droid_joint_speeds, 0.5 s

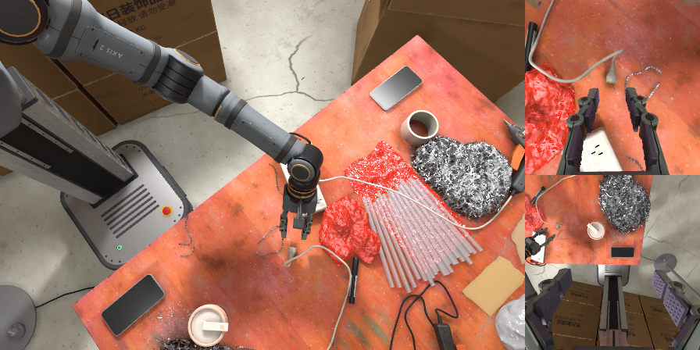R joints 108 -23 7 8 -114 25, 607 25 568, 0 0 -100, 0 -100 0, 106. L joints 18 31 56 62 -66 -72, 561 392 68, 38 -39 -84, -71 -71 0, 39. Torso joints 761. Camera 604 264 1012, -22 16 -96, 63 77 -1

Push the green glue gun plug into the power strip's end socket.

[0.01, 0.00, -0.02, 0.00, 0.01, 0.00, 0.00, 0.28, -0.19, -0.50, -0.12, 0.15, -0.21, 0.70, 0.000]
